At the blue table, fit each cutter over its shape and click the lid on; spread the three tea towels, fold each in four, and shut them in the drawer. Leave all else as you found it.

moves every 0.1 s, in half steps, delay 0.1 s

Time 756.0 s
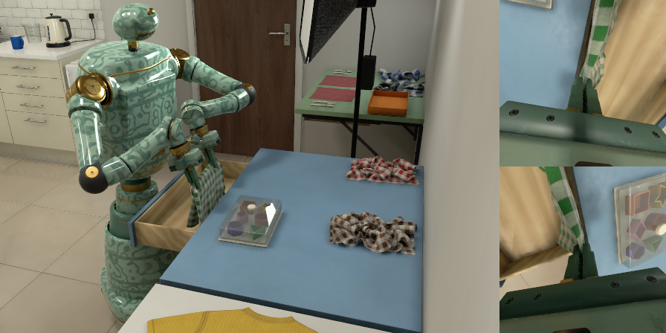C525 R451684615532594489589466469003e377655582 L463685657532594488411534531003e493634718

hold
hold
hold
hold
R500502500499500498500 L502502499500500497500
R503504497499500496500 L504504499499500496500
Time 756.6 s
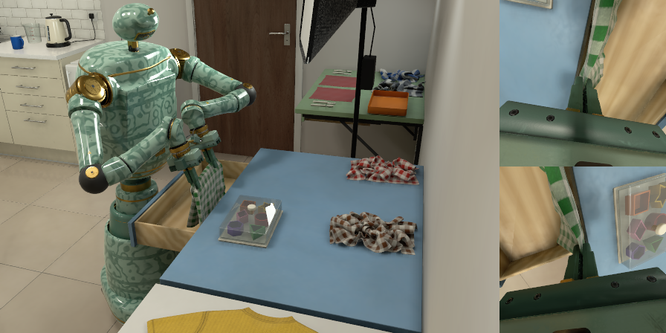C525 R451684615532594488589466469003e377655582 L464685657532594488411534531003e493634718

R507508496496500493500 L507508496496500493500
R509512495497500490500 L510512497497500490500
R513516494497500487500 L513516494497498487500
R516518495496500485500 L515518493496498485500
R516520495495500484500 L515518493495500484500
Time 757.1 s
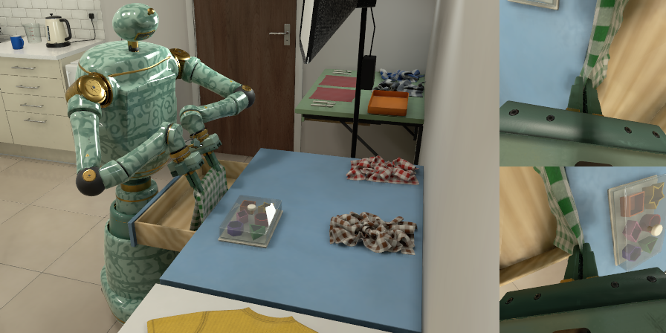C525 R454688614540591486585457470003e374658584 L467689656540591487414542529003e492636717

R515520496495500484500 L515518496495500484500
R512522496494500487500 L513522497494500487500
R509528495497500490500 L510528497496500488500
R506532498498500491500 L507532496498500491500
R500534500498500494500 L502534499498500494500
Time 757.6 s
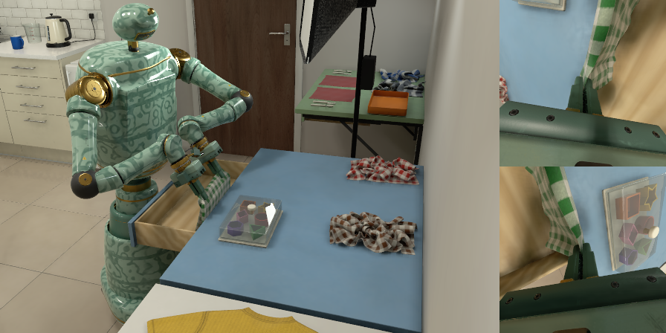C525 R457695613551584483580446472003e368662586 L470696654551584483420554528003e490640717

R487530503500500500500 L490530503499500498500
R478524508502500506500 L476526509501500504500
R468518511502500509500 L466520509503500510500
R460516512503500510500 L460516512503500513500
R457514514506500513500 L457514514504500515500
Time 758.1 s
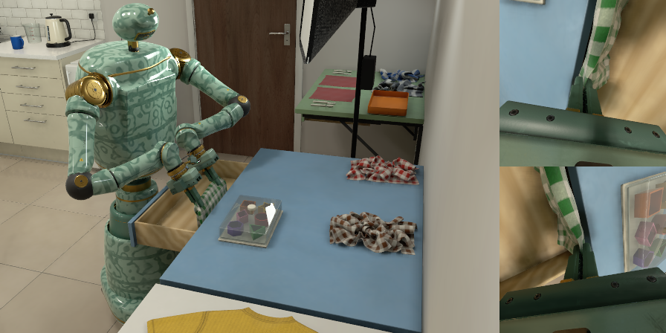C525 R452702614548586483581449472003e364663587 L465703656548586484419551528003e487645717

R459514513504500515500 L459514516506500513500
R465512511503500513500 L465512513504500512500
R474510509503500510500 L474510509503500510500
R482506507502500506500 L482506507
R488502504501500504500 L488504504501500504500
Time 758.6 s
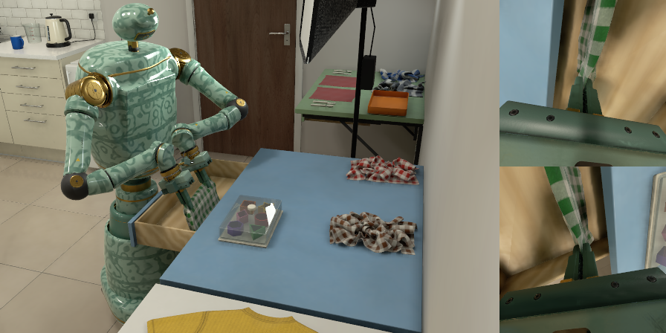C525 R443706617538591487586459470003e360663587 L456706659538591487414540530003e485648717

hold
R498500501
hold
hold
hold
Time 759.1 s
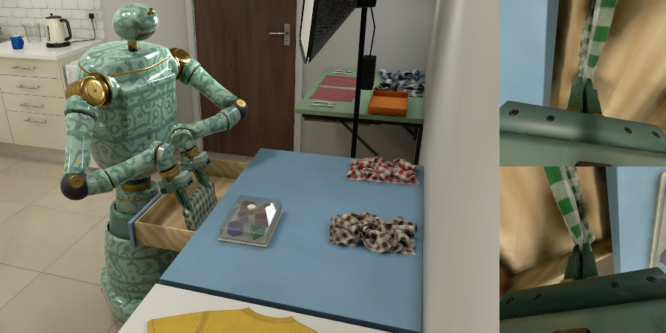C525 R442706618537592487587461470003e360663587 L455707659537592487413539530003e485649717

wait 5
Le497506503
Le487524513
Le478542523
Le472548526
L500498500e466548525
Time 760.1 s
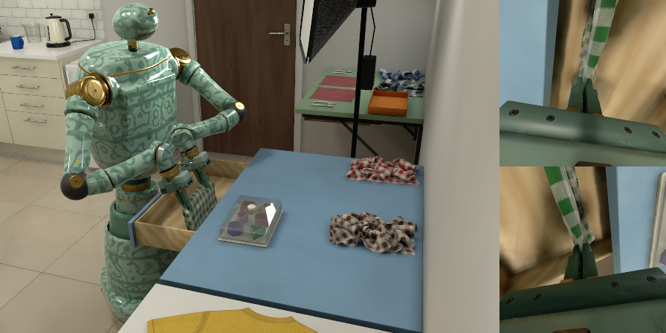C525 R442706618537592487587461470003e360663587 L455707659537592488413539530003e482654720

R498500501 L498500501e471538518
R494504502501500502500 L495502504e485520510
R488508504501500504500 L488506504501500502500
R481512505501500504500 L481512505502500506500
R475516507502500506500 L474518509501500507500
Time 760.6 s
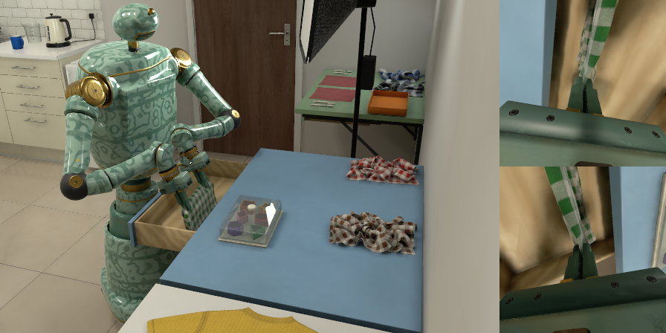C525 R440707618536593488587462470003e360663587 L454708660536592488413538530003e477662724

R470520511504500507500 L470520511502500509500
R468524511502500509500 L468522511502500509500
R468524511502500509500 L468524511502500509500
R469524510502500509500 L468524511504500507500
R469526510502500509500 L470526511504500507500
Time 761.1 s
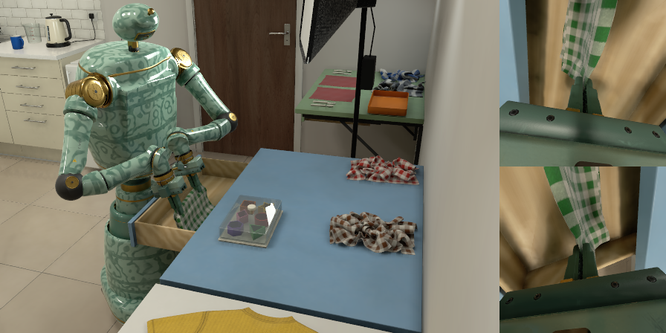C525 R433713621529595490590469469003e355664588 L446713662529595490410531531003e473665725

R472526510504500507500 L472526510502500506500
R472526510502500506500 L472528510501500507500
R472526510502500506500 L472526510502500506500
R472526510502500506500 L472526510502500506500
R472526510502500506500 L472526510502500506500
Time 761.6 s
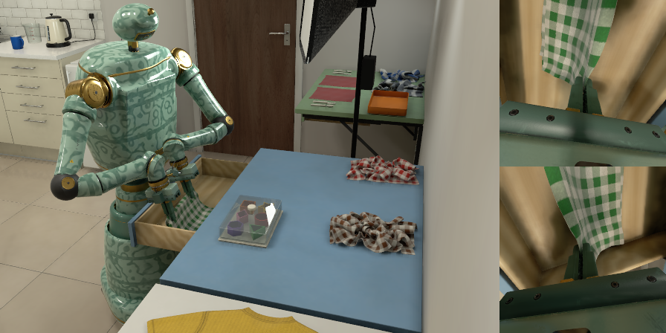C525 R425720624523597492592475468003e351664589 L438721665524597492409525532003e469669726

R471524508 L470524511501500504500
R472522510 L472520510500500503500
R476516509501500502500 L478516508500500503500
R484512505 L484512505
R490508503 L488508504e487508506
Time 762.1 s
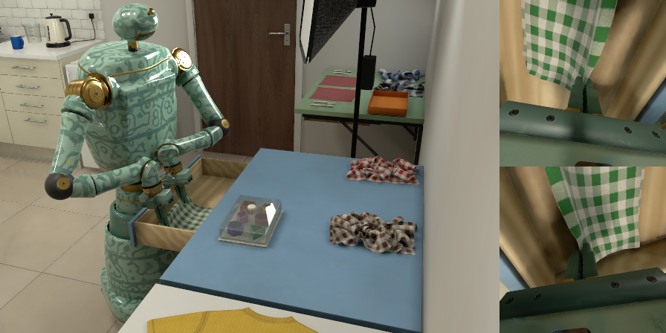C525 R417727626520598493592479468003e346664590 L431727668521598493408522532003e465671727

R494504502 L494504502e488508507
Le494504505
hold
hold
hold
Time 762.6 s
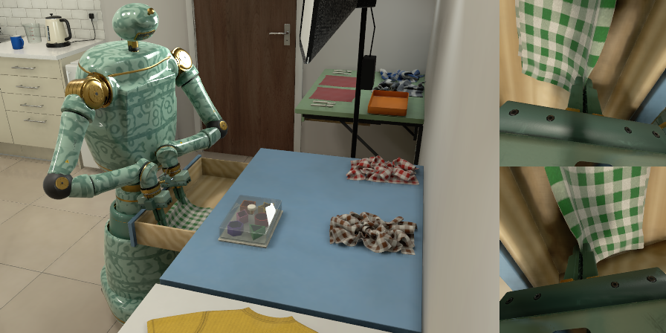C525 R416728627520598494592479468003e345664590 L429729668520598493408521532003e463673728

R498498501498500501510 L498500501501500502510
R496500501500500503509 L496500501503500503509
R496500501500500503500 Le488510510
Le475518520
R500498503500500500506 L498500501500500500506e472520523
R497500503 L497500503e480514516
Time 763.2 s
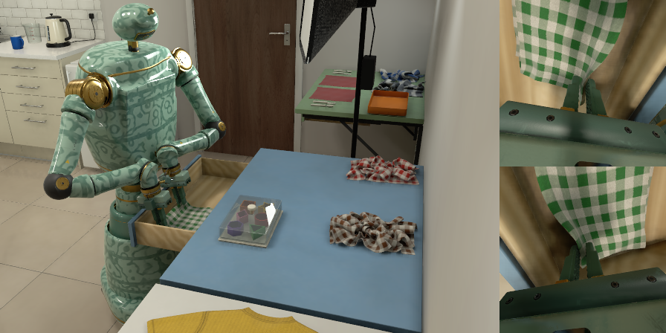C525 R415728627519598493593480468012e346664590 L428729668519598494407519532012e460675730

R494500502501500502500 L494500502498500501500e489508509
Le485508510
L498500501e473514514
Le467516517
R496498501500500503503 L496498501501500502500e470514514
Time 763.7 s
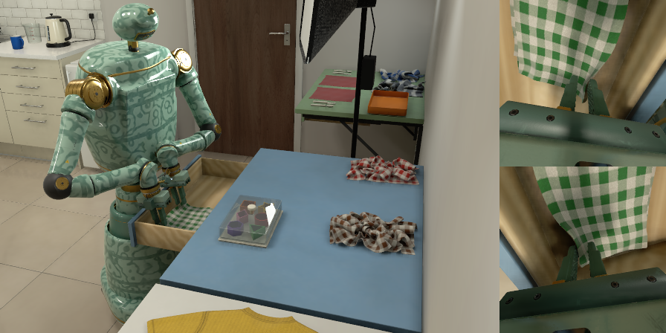C525 R415728627518598494593481468018e346664590 L428729669518598494407519532018e455678734

R490498503 L491498502503500503503e476510509
R490496503501500504500 L491496505502500506500e485506507
R490494503504500507500 L491494505502500506500e495502504
R493490504503500510500 L491490505503500510500e504498499
R494486502504500512500 L491484502504500512500e512496496
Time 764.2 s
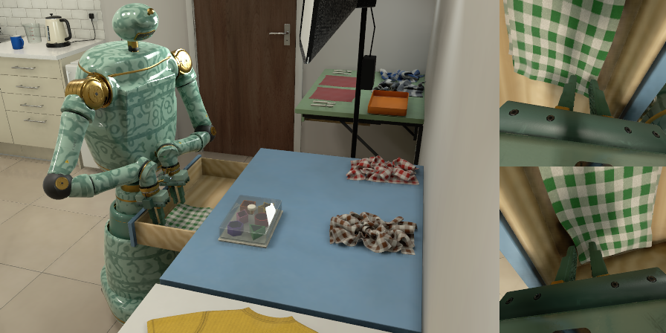C525 R413727628514599495593485468021e346664590 L426728670514599495407515533021e450681736

R496480501506500513500 L496480501504500512500e511496494
R497474503504500515500 L498476501504500512500
R501466502503498513500 L501468502504500512500
R504458499503498513500e525498493 L504458499503500513500
R512446496504500512500 L512446496504500512500e526486481
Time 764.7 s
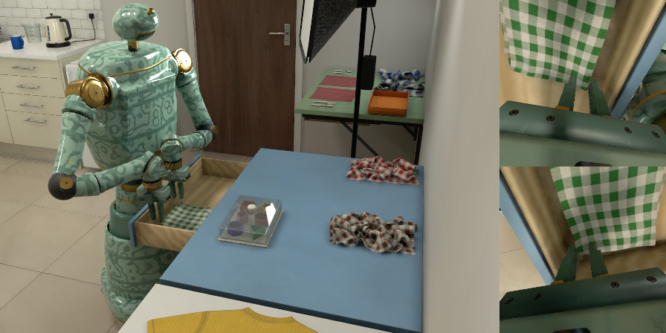C525 R412721628502600499595498468021e351664588 L425722670502600499406503533021e452680735

R521438494503500510500 L521438494503500510500e560468466
R534432488 L532432489502502506500e594444457
R543432486 L541432487e592434458
R531452490 L531452490
R510482497
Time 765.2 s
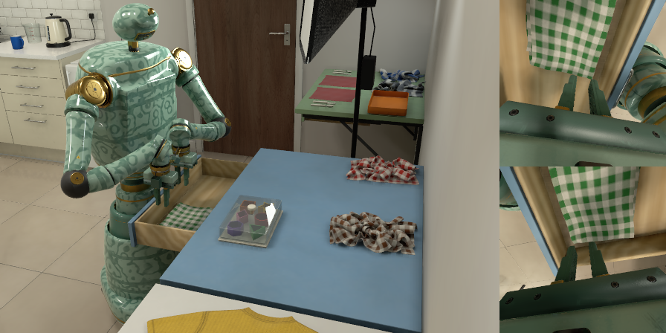C525 R419704626495600501594505468021e364659583 L432705667495600501406495533021e469669727

L500496500
hold
R500500500500500500497 L501500502
R495500504501500502500 L505498503500498500500
R492500509504502502497 L508494506500496500500
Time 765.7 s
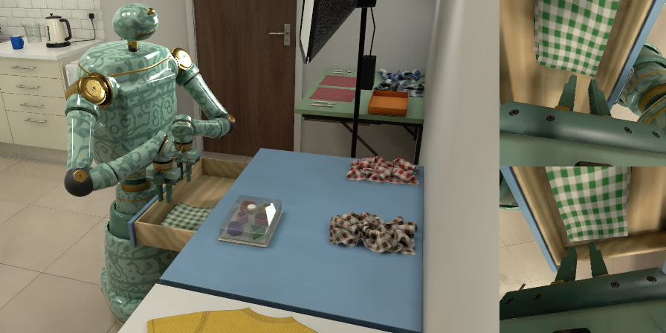C525 R421702625495600501594505468018e366658582 L433702667495600502406495533021e471667726

R484500518510502502500 L517486515502492499500
R475502526514502504495 L528480521500488497500
R468502534517502505500 L536474528499484496500
R463502540521502506500 L539470532500482497503e537474532
R463502543522502505500 L543468534500482497500
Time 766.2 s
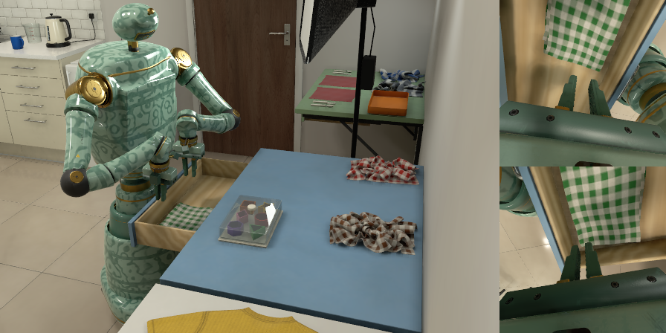C525 R415702631492599511594511467010e362658582 L440698671497600501403497524021e478662730

R461502544520502502497 L545468533500482497500
R461504547517502502500e463516518 L544470531499482496500
R462506552516502500495 L542472530499480496500
R463506553514504499500 L543476527499480496500
R464508550514504499500 L543480524499480496503e516480539
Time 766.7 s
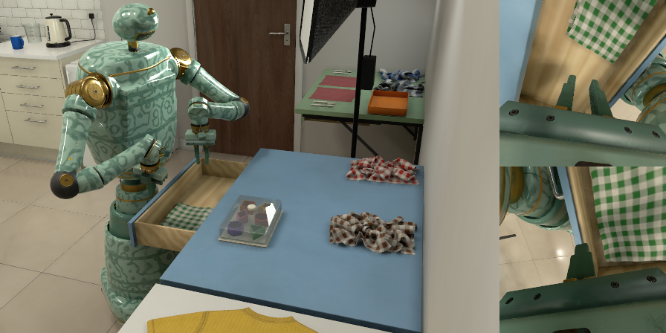C525 R405703644491595529593519468000e352662586 L452690680500600500400500506024e487653740

R468514547513502497500 L542482523499478496500
R474524541510502497500 L542484523498478494500
R484538531506500495500 L542484523496478495500
R494550521499500493500 L542484520496478495500
R499548514496500493500 L537486517499480496500
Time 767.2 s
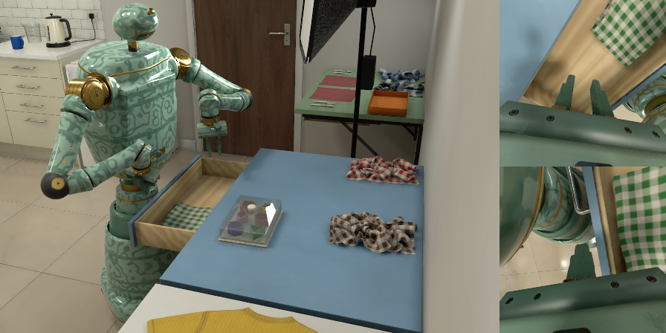C525 R398710655494592539593519468000e342665593 L464685686505600498401504486027e491647750

R502538512498500494500 L530488514499484496500
R501526507499500496500e485508520 L519490510499490498500
R499516506 L511494507499494498500
R500508503 L505498503
hold
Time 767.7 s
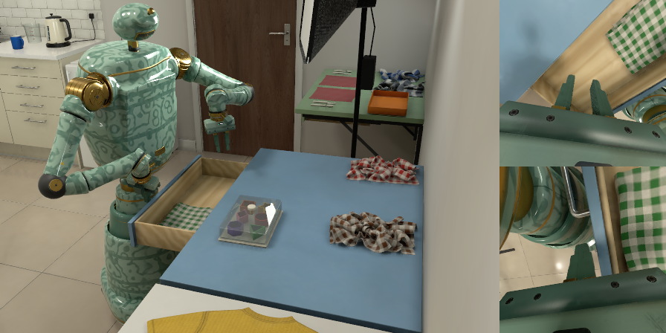C525 R398719658498593537594515468000e338668599 L471682689508600497404507473027e493643756

hold
hold
R504498499499502498500 L502498499500498500500
R510500497499502496500 L504498499500496500500
R521500494498500494500 L507498496499492498500
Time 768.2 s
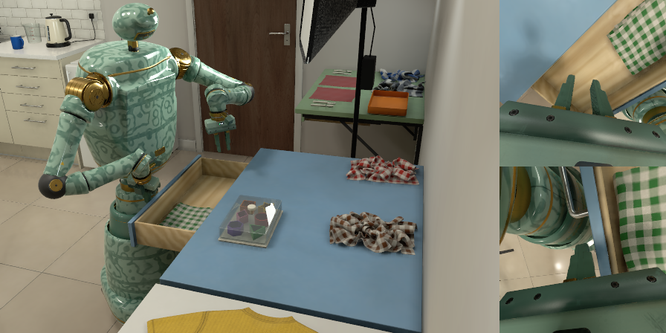C525 R398719658499593536593514467000e338668599 L471682689508600497404507472027e493643756

R530500489495500491500 L511498494497490497500e499506498
R538500487493500488500 L515498493496488498500
R552500481490502485500 L518498490496486498500
R556500480489502486500 L522500489496484498500
R556500480489500486500 L521500491496484498500
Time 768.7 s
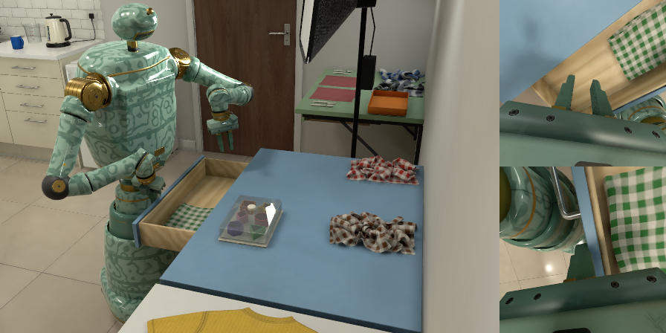C525 R406720655508595531594504466000e340670600 L475681687511599496408508461027e492644756

R557500482487502485500 L519498492496486498500
R556498483487502484500 L519498492496486498500
R557498482489500483500 L521498491496484498500
R557498482489500483500 L521498491497484497500
R557496482489502483500 L518498490497486497500
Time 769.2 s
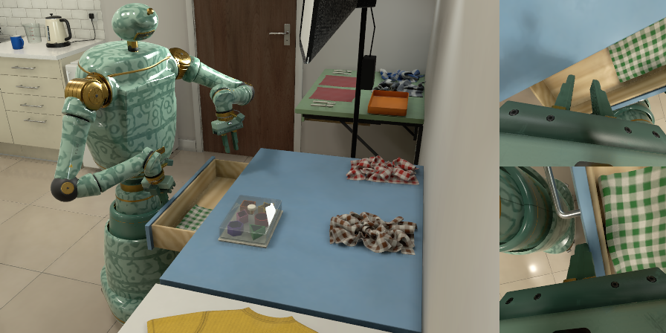C525 R418720651518596522594490467000e346672601 L480681685513599494415508447027e493643756

R557496482489502483500 L518498490496486498503
R557494482488500482500 L518498490496484498500
R557494482488500482500 L519498492496484498500
R557492482490502485500 L521498491496486498500e497506497
R556492483491502489500 L521498491496486498500
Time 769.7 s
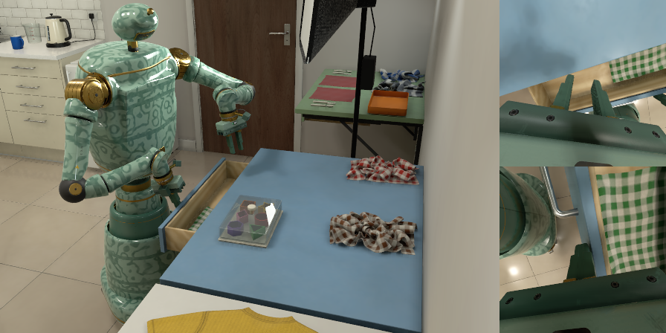C525 R430721647529595513592477468000e352675603 L485680682517598493424508436030e494642754

R557492482491502489500 L519500492496486498500
R557492482491502489500 L519498492496486498500
R557492482491502489500 L519498492496484498500
R557490482491502489500 L519498492497484497500
R557490482491502489500 L519498492497486497500
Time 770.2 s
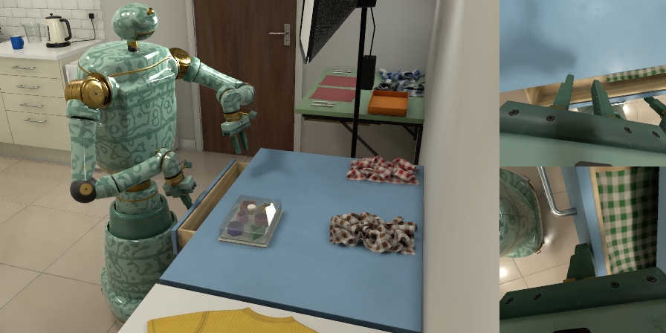C525 R442721643533594506590470468000e360676605 L490680680519598492434507425030e494643753

R557490482491500489500 L519498492495486497500
R557490482491500489500 L518498490495484497500
R556490483494502489500 L516500492496486498500
R550488485494502489500 L516500492497488500500
R541488487 L513500494497490500500
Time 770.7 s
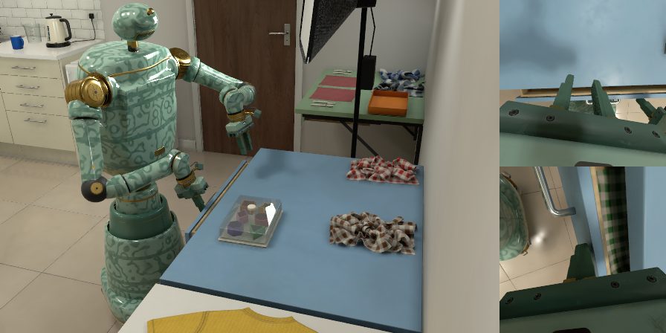C525 R454721639537593500588465469000e368676606 L495679677523597492445506417030e494642751

R534488491495500491500 L509498498499494498500
R525488493 L506498501499496498500
hold
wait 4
L503502500
hold
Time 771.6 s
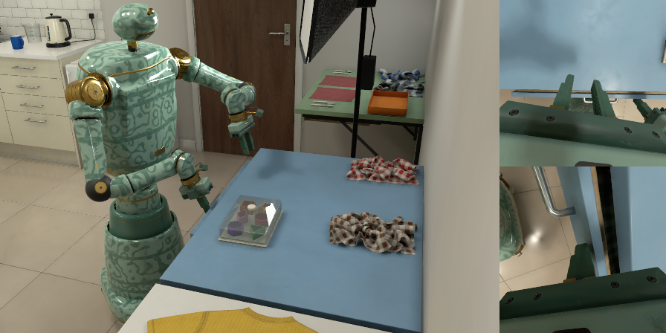C525 R457721637538592498588463469000e371676607 L496679677524597492449505414030e494642751

hold
hold
R515488496
R517488496
R522486495496500493500
R523486494
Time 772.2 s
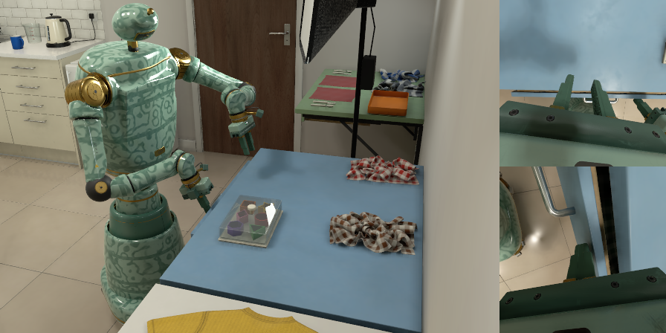C525 R458721637538592498588463469000e372676607 L497679677524597492449505414030e494642751

R526484494496500493500
R528484493495500491500
R529482492
R528482493
R529480492495500491500
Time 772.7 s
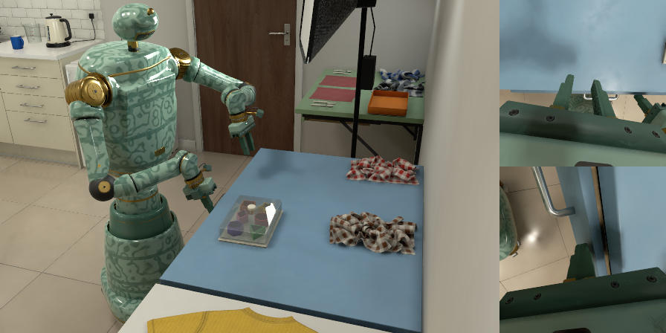C525 R461721636539592496587462470000e374676607 L497679677524597492449505414030e494642751

R528480493
R526480494497500490500
R525482495
R522482495
R519482498496500493500
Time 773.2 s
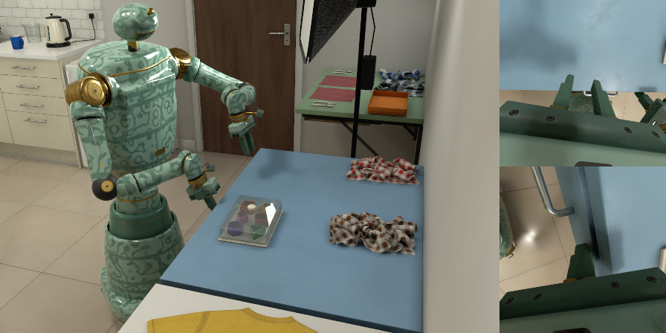C525 R465721635540591495587460470000e377676607 L497679677524597492449505414030e494642751

R516482497
hold
hold
R508478501
R498472504
R484468508499500493500
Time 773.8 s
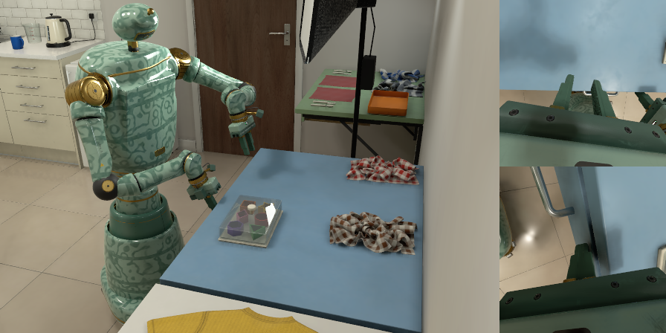C525 R465720635541591494586460470000e377676608 L497679677524597492449505414030e494642751

R469468510502504496510
R471458506504514502507e484512515
R483448501508522506509
R490446500510524510500
R493448498510526510509
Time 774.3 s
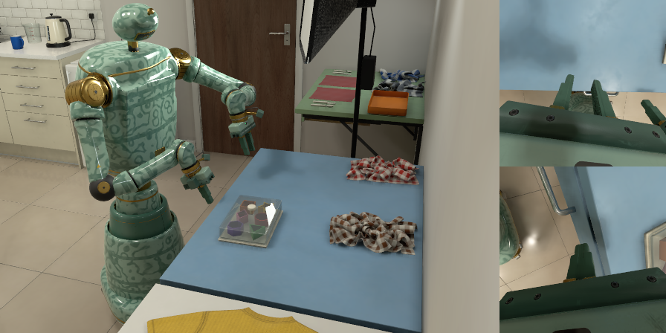C525 R460709636541591494583460460003e374678610 L497680677524597492449505414030e494642751

R497452497509528508500
R503460495508528506509
R509468492507528505500
R515472490505528503500
R518474490505530503500
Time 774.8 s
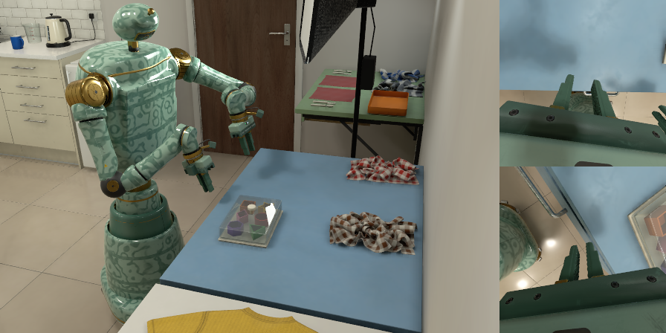C525 R460697635532594493572470437013e381679619 L497680677524597492449505414030e494642751

R515476490505530503504
R515476490507528502500
R515474490507528502500
R515474490505528503500
R515478493505528503500
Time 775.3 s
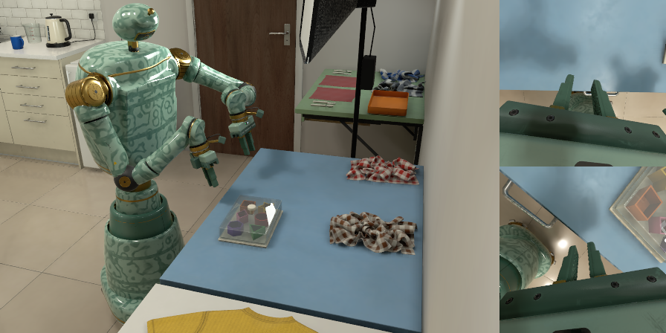C525 R464691632527596491552477418017e390679631 L497680677524597492449505414030e494642751

R509486495503518500500e519492505
R502494499500506500503e505490439
R499498498e501484403
R498500501500498500500e502472392
Re505462393
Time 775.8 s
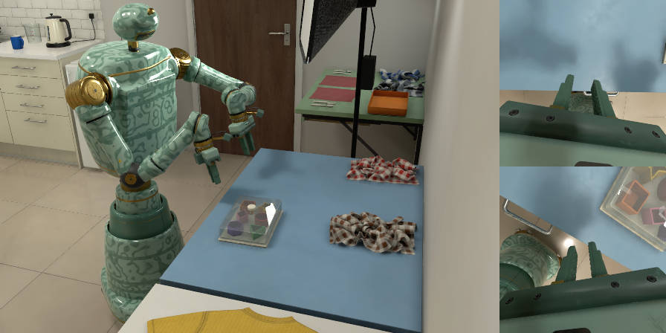C525 R466687631524596489541480411020e395676626 L497679677524597492449505414030e494642751

Re509452397
R496500501e513442405
Re515434413
Re516430422
R498500501504500502500e518428434
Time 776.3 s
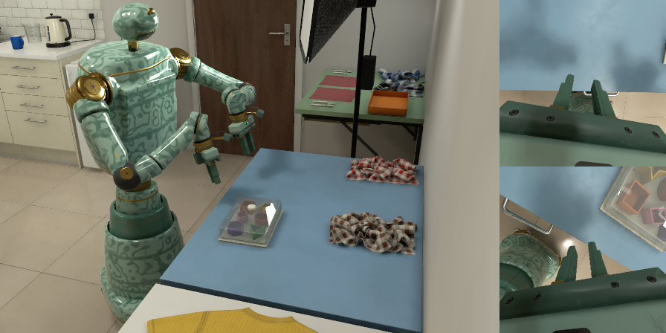C525 R466687631525596488541479411020e397662600 L497679677524597492449505414030e494642751

R505492496505512503500e522436454
R511480491507524502503e524456478
R512478493507526502500
R513482494508528501500
R513486494507528499500
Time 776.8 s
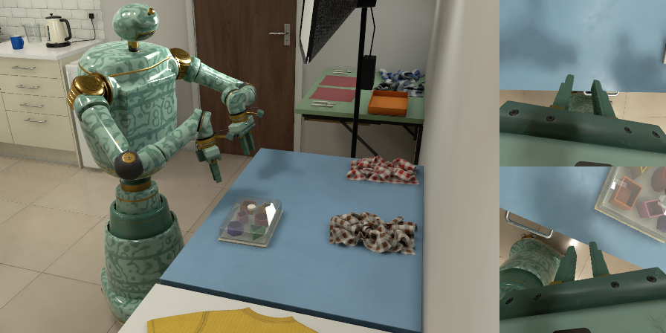C525 R468684630522597489528483406023e403648589 L497680677524597492449505414030e494642751

R513488494506528498500
R515490493506528495500
R513492494506528495503
R513492494506528495500
R513490494506530495500
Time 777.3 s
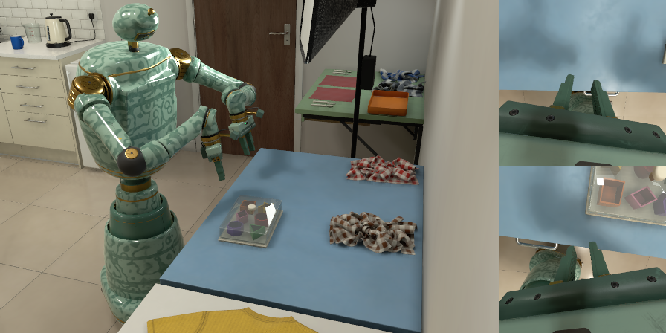C525 R472682628522597490501489401025e406645589 L497679677524597492449505414030e494642751

R513490494505530496500
R513492494505528496500e507498505
R513492494506528495500e505500506
R512492493506528495503e505496503
R512490493505528496500e507494502
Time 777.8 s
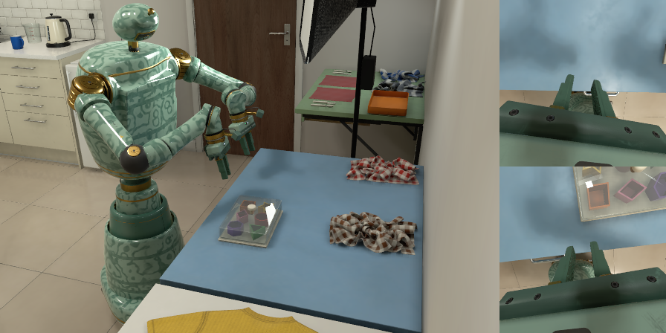C525 R476679626523597489473495404026e408644590 L497679677524597492449505414030e494642751

R513490494506528498500
R512492496506524498500
R507494496505518496500
R504496499502512496500
R503498497502508499500
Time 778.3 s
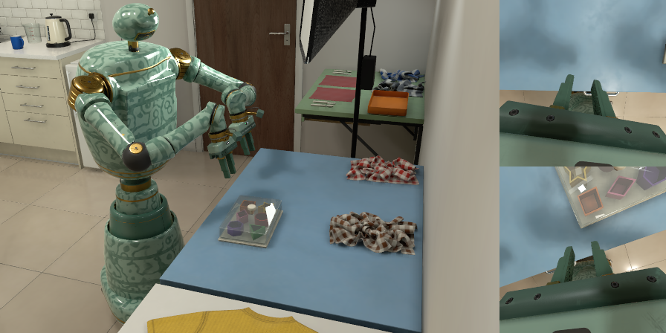C525 R480678624523597488451501413029e410642591 L497680677524597492449505414030e494642751

R502498499
hold
hold
L496504498499500498500
L494512492497500497500
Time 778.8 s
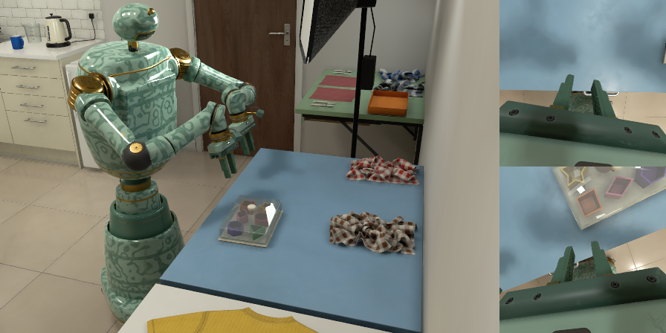C525 R480677624523597488448502415029e410642591 L497680677524597492449505414030e494642751

L487524484493500495500e483532495
L482534478491502492500e475542495
L479542474490502490500e471546493
L477546472490502490500
L480540475490502490500
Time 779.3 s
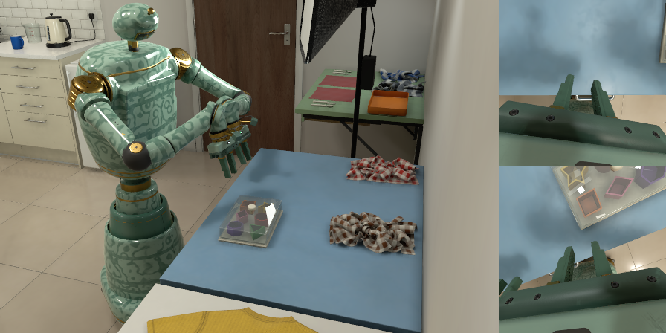C525 R480677624523597488448502415029e410642591 L493689671530594485449503414030e489650749

L485532481491500492500
L487522487493500495500
L492512494
L497504497497500500500
L499500498
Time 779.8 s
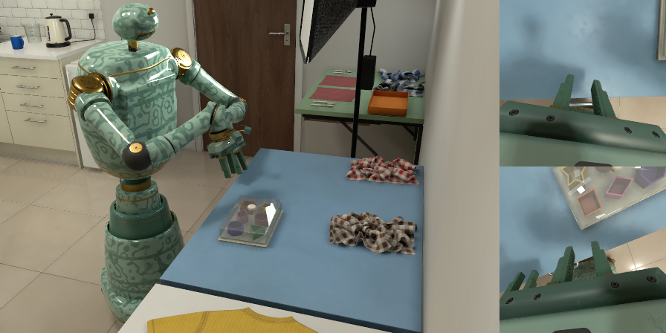C525 R480677624523597488448502414029e410642591 L489696667535591480448500414030e484657748

hold
hold
hold
hold
L498498501
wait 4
B502502501
B505504503
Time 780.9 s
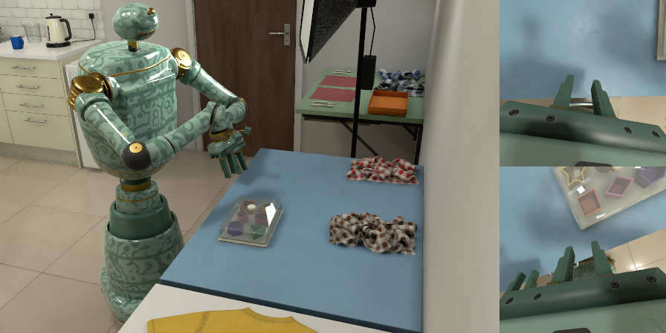C525 R480677624523597488448502414029e410642591 L489695667535591479448500414030e484657749

B508506504
R501500502 B510509505
B513511506
B515512508
B517514509
